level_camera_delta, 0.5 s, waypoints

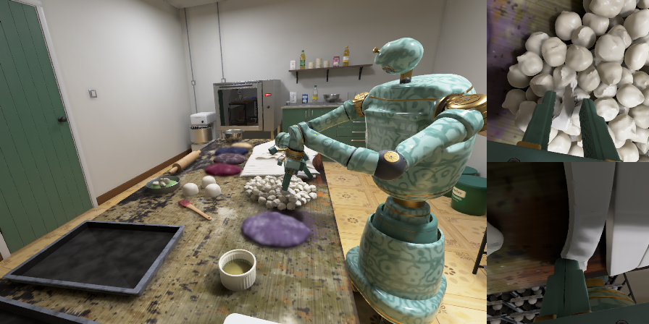R 298 427 1042, 57 82 -8, 15 0 99, 0. L 142 377 830, -25 97 2, 14 1 99, 26. Base. Camera 445, -2 31 95, 100 6 0

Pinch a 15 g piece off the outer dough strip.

R499494500500500501516 L574467546500500501512 B500500500
